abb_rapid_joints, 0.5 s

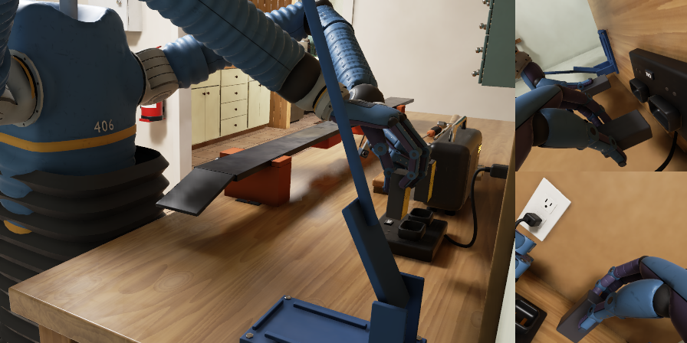R joints 130 24 -125 114 45 -63 113, 777 -12 143, 40 5 -91, 91 -6 40, 26, tips 15 23 145, 23 64 142, 6 64 143, -10 58 137. L joints 129 50 -136 117 129 11 -97, 786 150 130, 90 -19 -40, 18 98 -8, 41, tips 15 -16 145, 23 -72 142, 6 -73 143, -10 -66 137. Torso joints 306. Camera 946 -776 363, -47 84 -27, 87 49 3
T_ROB_R: MoveAbsJ [130.3,24.3,-125.4,113.6,45.4,-62.7,112.5], vmax, fine, tool0;
T_ROB_R: g_MoveTo 26.3;
T_ROB_R: Set_thumb [15.1,22.6,145.0];
T_ROB_R: Set_index [23.2,63.7,142.5];
T_ROB_R: Set_middle [6.2,64.1,142.5];
T_ROB_R: Set_ring [-10.3,58.3,137.4];
T_ROB_L: MoveAbsJ [128.7,49.6,-135.7,116.6,128.9,10.5,-96.7], vmax, fine, tool0;
T_ROB_L: g_MoveTo 41.3;
T_ROB_L: Set_thumb [15.2,-16.1,144.9];
T_ROB_L: Set_index [23.3,-72.1,142.3];
T_ROB_L: Set_middle [6.0,-72.7,142.5];
T_ROB_L: Set_ring [-10.2,-66.0,137.4];
Set_torso [306.4];

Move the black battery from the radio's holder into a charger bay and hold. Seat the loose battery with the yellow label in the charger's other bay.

T_ROB_R: MoveAbsJ [130.0,24.7,-125.4,113.0,44.6,-60.7,111.6], vmax, fine, tool0;
T_ROB_R: g_MoveTo 11.8;
T_ROB_R: Set_thumb [15.9,37.6,144.7];
T_ROB_R: Set_index [21.9,53.0,139.3];
T_ROB_R: Set_middle [5.9,57.4,140.2];
T_ROB_R: Set_ring [-10.4,58.6,137.4];
T_ROB_L: MoveAbsJ [128.5,48.9,-135.5,116.2,129.2,11.0,-96.8], vmax, fine, tool0;
T_ROB_L: g_MoveTo 26.5;
T_ROB_L: Set_thumb [16.0,-30.4,145.4];
T_ROB_L: Set_index [22.0,-59.3,139.2];
T_ROB_L: Set_middle [5.8,-65.0,140.2];
